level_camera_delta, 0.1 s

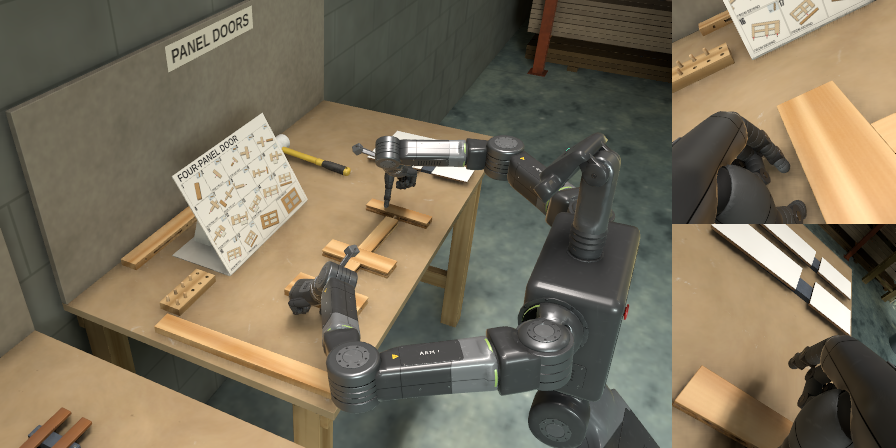R 187 1031 1656, 0 100 1, 49 -1 87, 71, tips 15 -12 123, 15 106 124, 6 44 75, -10 40 66, -21 39 60. L -42 1083 1212, 16 95 27, 87 0 -49, 17, tips 15 -24 124, 15 -69 126, 6 -43 75, -10 -40 66, -21 -39 60. Base. Camera 1100, 1 57 82, 100 -1 0

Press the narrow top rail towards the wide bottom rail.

R501501501499494501487t500510501i500490502m500500499r500500500l500500500 L500500500t500500500i499500500m500500500r500500500l500500500 B500500500
